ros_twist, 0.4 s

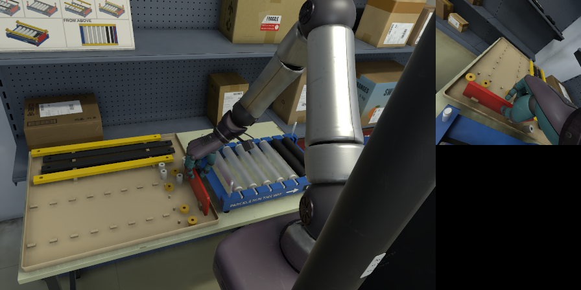R 472 70 80, 0 8 -100, 5 100 8, 6, tips 15 31 124, 15 62 125, 6 44 74, -10 40 66, -21 39 60. Base. Camera -157 358 710, 71 -38 -59, -39 -91 13

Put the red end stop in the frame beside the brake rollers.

twist: {linear: {x: -0.001, y: -0.001, z: -0.007}, angular: {x: 0.00, y: 0.00, z: 0.00}}
gripper: {position: 0.000}
thumb: {thumb_x: 0.000, thumb_y: 0.016, thumb_z: -0.001}
index: {index_x: 0.003, index_y: -0.018, index_z: 0.000}
middle: {middle_x: 0.000, middle_y: 0.000, middle_z: 0.000}
ring: {ring_x: 0.000, ring_y: 0.000, ring_z: 0.000}
little: {little_x: 0.000, little_y: 0.000, little_z: 0.000}
cmd_vel: {linear: {x: 0.000, y: 0.000}, angular: {z: 0.000}}
